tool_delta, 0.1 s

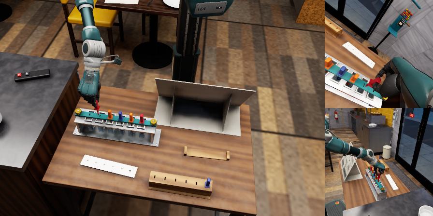R -245 902 810, 0 100 0, -18 0 -98, 4, tips 16 33 124, 16 59 126, 7 45 62, -10 43 55, -22 42 51. Base. Camera 1099, 3 75 66, 100 -4 0

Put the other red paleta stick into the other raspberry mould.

R503499500500500500496t501511497i501488495m500499501r500499501l500500500
